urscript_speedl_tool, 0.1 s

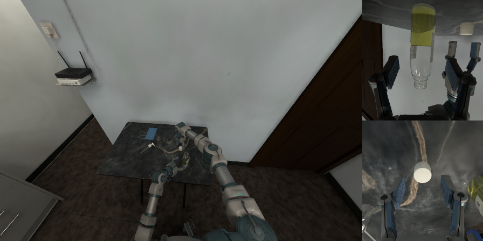R -4 851 616, -1 100 -1, 65 -1 -76, 58. L 4 818 446, 61 39 69, -75 2 66, 74. Base. Head -23 42. Camera 1661, 0 67 74, 100 0 0

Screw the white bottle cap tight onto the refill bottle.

speedl(in_tool([0.007, -0.005, 0.081, 0.00, 0.00, 0.00]), a=5) # right
rq_move(101) # right
speedl(in_tool([-0.041, -0.004, 0.112, 0.00, 0.00, 0.00]), a=5) # left
rq_move(58) # left
set_base([0.000, 0.000, 0.00])
set_head([0.00, 0.00])
